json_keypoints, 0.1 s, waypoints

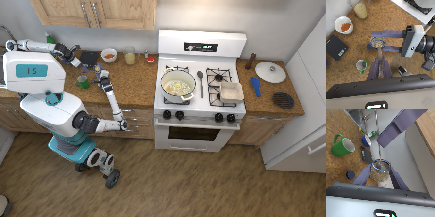R 498 46 1153, 59 79 -18, 50 -18 85, 65. L 409 68 1204, 34 -13 -93, -34 -94 0, 13. Base. Camera -267 -852 2216, 51 22 -83, 43 -90 2
{"right": {"points": [427.5, -48.6, 1175.4, 476.6, 53.5, 1117.4, 519.3, 38.5, 1189.6]}, "left": {"points": [367.5, 82.9, 1315.5, 403.0, 52.4, 1203.8, 414.3, 83.3, 1203.8]}, "base": [0.0, 0.0, 0.000]}

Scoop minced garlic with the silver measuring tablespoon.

{"right": {"points": [426.5, -48.9, 1176.1, 477.6, 52.9, 1122.8, 515.8, 39.1, 1186.1]}, "left": {"points": [372.7, 81.6, 1311.3, 410.9, 56.4, 1199.9, 417.7, 75.2, 1199.8]}, "base": [0.3, 0.1, 0.001]}
